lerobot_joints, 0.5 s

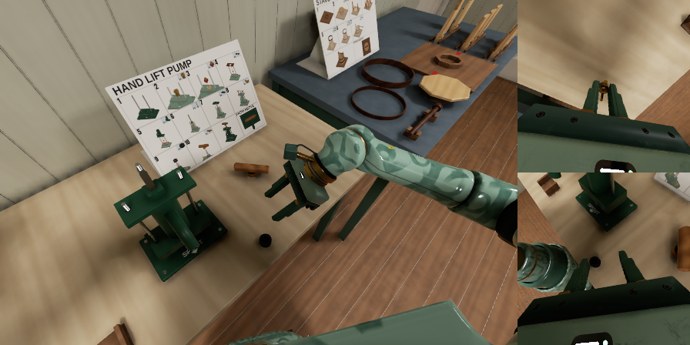R joints 43 49 -53 114 -115 74 -66, 405 -108 115, -3 67 -74, 100 3 0, 54. L joints -55 52 58 122 -145 111 -80, 209 539 127, 0 0 -100, -67 -74 0, 17. Torso joints 314. Base. Head -12 52. Camera 149 -15 583, 60 -13 -79, -21 -98 0
{"right_j1.pos": 43.4, "right_j2.pos": 48.6, "right_j3.pos": -53.3, "right_j4.pos": 113.6, "right_j5.pos": -115.4, "right_j6.pos": 74.5, "right_j7.pos": -66.4, "right_grip.pos": 49, "left_j1.pos": -54.9, "left_j2.pos": 51.6, "left_j3.pos": 58.5, "left_j4.pos": 122.1, "left_j5.pos": -145.0, "left_j6.pos": 110.8, "left_j7.pos": -80.2, "left_grip.pos": 15, "t1.pos": 314.2, "forward.pos": 0.0, "left.pos": 0.0, "turn_left.pos": 0.0, "pan.pos": -12.1, "tilt.pos": 52.0}

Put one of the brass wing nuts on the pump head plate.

{"right_j1.pos": 43.5, "right_j2.pos": 48.6, "right_j3.pos": -53.3, "right_j4.pos": 113.6, "right_j5.pos": -115.4, "right_j6.pos": 74.5, "right_j7.pos": -66.5, "right_grip.pos": 49, "left_j1.pos": -47.0, "left_j2.pos": 67.0, "left_j3.pos": 56.0, "left_j4.pos": 133.8, "left_j5.pos": -141.8, "left_j6.pos": 120.8, "left_j7.pos": -59.8, "left_grip.pos": 0, "t1.pos": 314.2, "forward.pos": 0.0, "left.pos": 0.0, "turn_left.pos": 0.0, "pan.pos": -12.0, "tilt.pos": 52.0}
